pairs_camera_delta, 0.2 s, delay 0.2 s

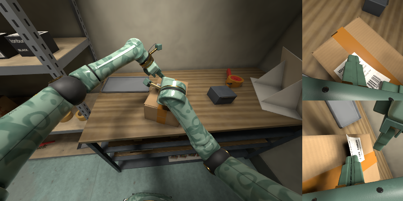R 55 -55 516, -5 -18 98, 22 -96 -16, 0. L 66 -133 565, 65 40 65, 26 69 -68, 0. Base. Head 3 45. Camera 498, 0 -71 -71

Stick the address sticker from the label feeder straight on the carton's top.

R: position x=+0 y=+6 z=+3 rotation rx=-4.1 ry=-1.0 rz=+0.0 grip=-1 | L: position x=+1 y=+6 z=+6 | base forward=+0 left=+0 turn_left=+0.0
